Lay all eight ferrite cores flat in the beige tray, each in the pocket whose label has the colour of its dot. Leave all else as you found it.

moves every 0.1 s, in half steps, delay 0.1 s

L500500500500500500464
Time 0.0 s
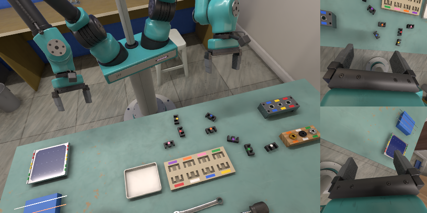C553 R409624345513575436439455435094 L548614371502586449402493484094

L500502498
L499508494
L496518481500498498500
L493532467
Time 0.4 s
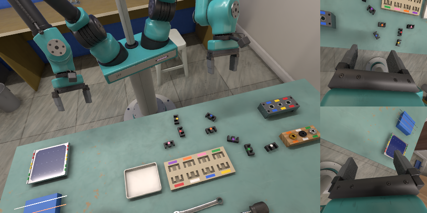C553 R409624345513575436439455435094 L547615370503586449402493484071

L491546455498496498500
L489554449498496498500
L488560442498496498500
L487564434496496498500
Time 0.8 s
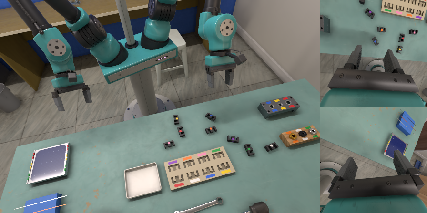C553 R409624345513575436439455435094 L545625360506586449402495481058

L487570430496494496500
L485572430498494496500
L483572428498494496500
L485572428498494496500
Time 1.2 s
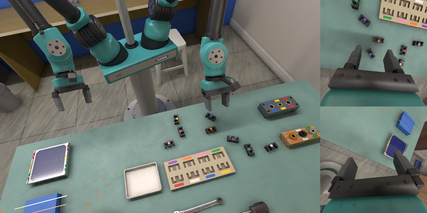C553 R409624345513575436439455435094 L542641345511585448403498477058

L487566434498496498500
L491544455498496498500
L494522477
L497508492
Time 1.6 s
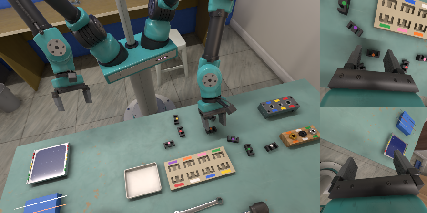C553 R409624345513575436439455435094 L540653333514584448404500473058

hold
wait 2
L500500498
hold
L500500500
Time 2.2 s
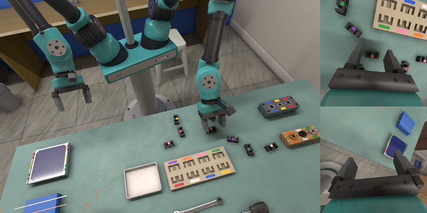C553 R409624345513575436439455435094 L540653332514584448404500473058

hold
L500504500
L498518496
L499530494500502500500
L498528496
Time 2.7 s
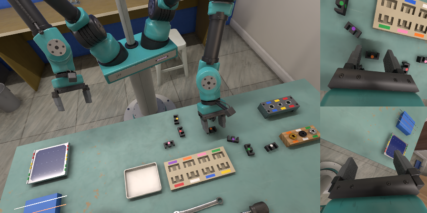C553 R409624345513575436439455435094 L539655332514584448404500473058

L500520500498500500490
L500512500
L502506500500500500500
L500500500
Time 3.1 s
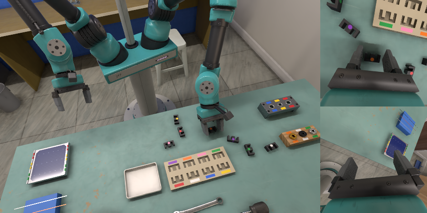C553 R409624345513575436439455435094 L539660331514584447403500474048

hold
hold
L500500500500500500460
L500500500500500500460
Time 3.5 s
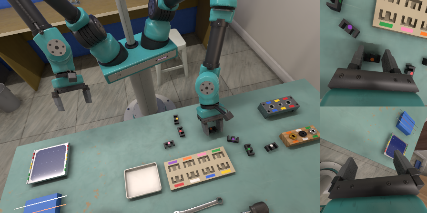C553 R409624345513575436439455435094 L539660331514584447403500474047

L500502500500500500460
L500502500500500500490
L500502500500500500490
L500502500500500500490
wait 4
L500482500
L498464498
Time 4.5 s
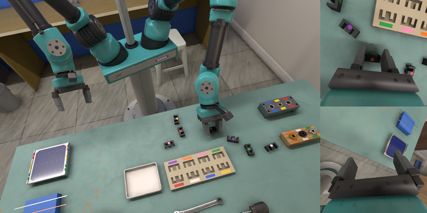C553 R409624345513575436439455435094 L539660331514584447403500474041

L489462487
L477474469
L459478446
L445482428
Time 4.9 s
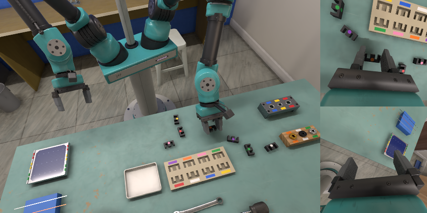C553 R409624345513575436439455435094 L537653328514584447403500474041

L438486419500502500500
L436492417
L436502415
L440510421
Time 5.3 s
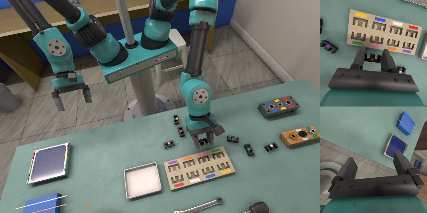C553 R409624345513575436439455435094 L524650311513584447403499475041

L452514437498502498500
L468516459
L484514478
L495508493
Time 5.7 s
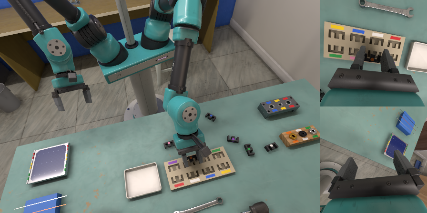C553 R409624345513575436439455435094 L514653298513584447403500476041

hold
hold
L500500500
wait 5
L498508500
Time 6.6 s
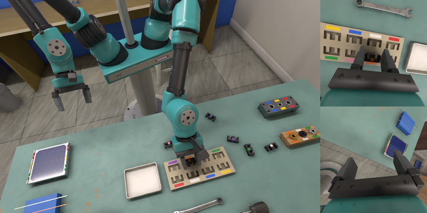C553 R409624345513575436439455435094 L513654297513583447403500476041

L496514500
L498516500
L500512500
L500512500
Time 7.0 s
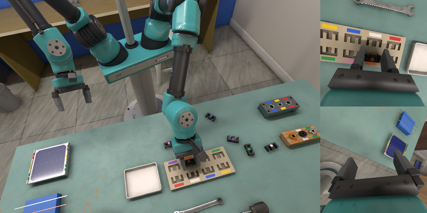C553 R409624345513575436439455435094 L513657297513584447403500476041

L500512500
hold
L500502500
hold
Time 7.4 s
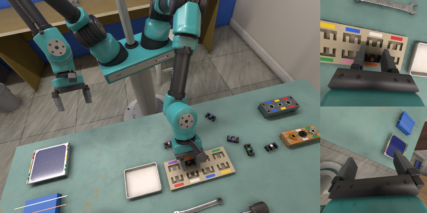C553 R409624345513575436439455435094 L513659297513583446403500476041

hold
L500502500500500500510
L500502500500500500506
hold
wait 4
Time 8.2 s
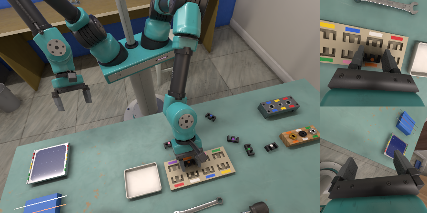C553 R409624345513575436439455435094 L513659297513583447403500476047

hold
L500488500
L500476502500500500511
L493476507
L482482518500498500500
L462484540500496500500
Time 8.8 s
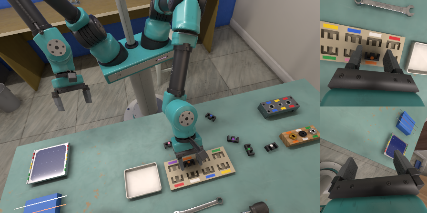C553 R409624345513575436439455435094 L512655298513583446403500476058

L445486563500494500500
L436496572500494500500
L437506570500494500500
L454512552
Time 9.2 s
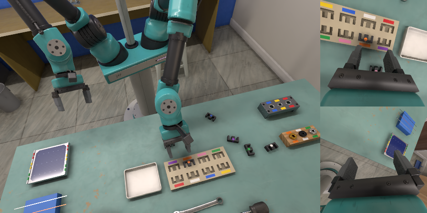C553 R409624345513575436439455435094 L501653310516583447404500472058

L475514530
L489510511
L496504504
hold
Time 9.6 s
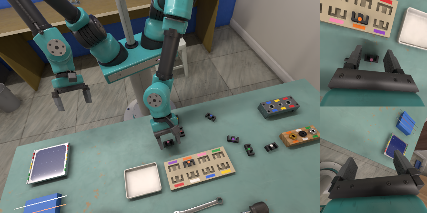C553 R409624345513575436439455435094 L495655317517583447404500471058

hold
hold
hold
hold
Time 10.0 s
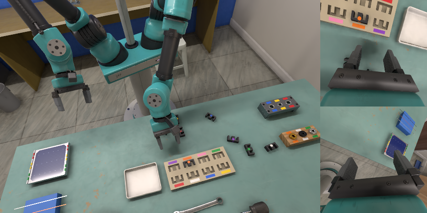C553 R409624345513575436439455435094 L495655317516583447404500471058

hold
L495492510500508500500
L488482523500516500500
L480482536502526500500
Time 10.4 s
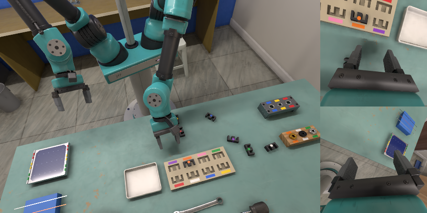C553 R409624345513575436439455435094 L494654318515583447404500473058

L473490546502536500500
L473500549502538500500
L473508549502538502500
L478516540502532502500
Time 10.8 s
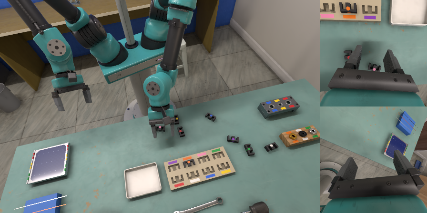C553 R409624345514575436439455435094 L489652327503584445400501496058

L485520531502522500500
L490514515502512500500
hold
L500502500
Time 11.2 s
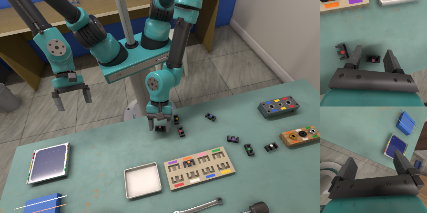C553 R409624345513575436439455435094 L485655334493584447401501514058

hold
hold
hold
L497510510500494500500
L496518518500488500500
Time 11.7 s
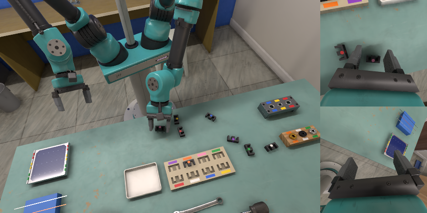C553 R409624345513575436439455435094 L485655334493584447401500514058

L497522514
L500518504500498500490
L500512500
hold
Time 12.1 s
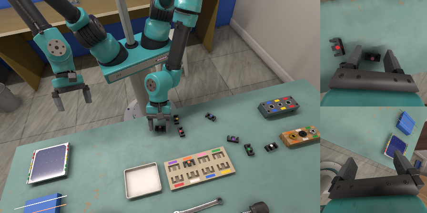C553 R409624345513575436439455435094 L484659336495584447400500509055

L500502500
L500500500500500500460
L500500500500500500460
L500500500500500500460
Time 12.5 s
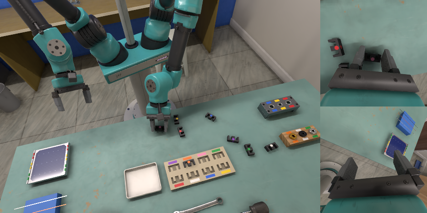C553 R409624345513575436439455435094 L484660336496584447400500509042

L500502500500500500490
L500500500500500500490
L500500500500500500490
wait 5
L500480500
L502462498
L513464487500496500500
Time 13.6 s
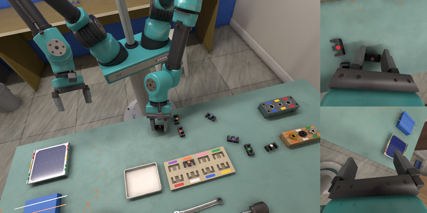C553 R409624345513575436439455435094 L485657336496584446400500509041

L529476475500492500500
L551480455500488500500
L570482441500484500500
L579486434500482500500
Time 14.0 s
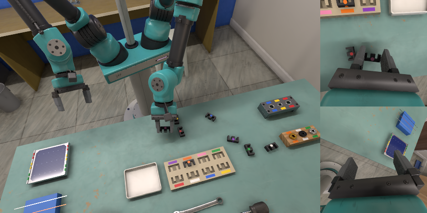C553 R409624345513575436439455435094 L493652329499584447400500502041

L581490434498482498500
L581496432498482498500
L581500432500482500500
L581506432500482498500
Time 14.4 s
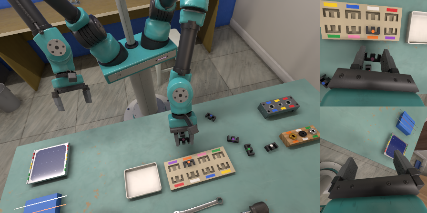C553 R409624345513575436439455435094 L511650314506584447401500489041

L577512434500482498500
L559516450500486498500
L542516466500490498500
L522512482
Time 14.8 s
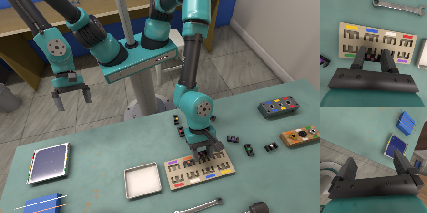C553 R409624345513575436439455435094 L525653302512585448403500478041

L507508495
hold
L498502500
hold
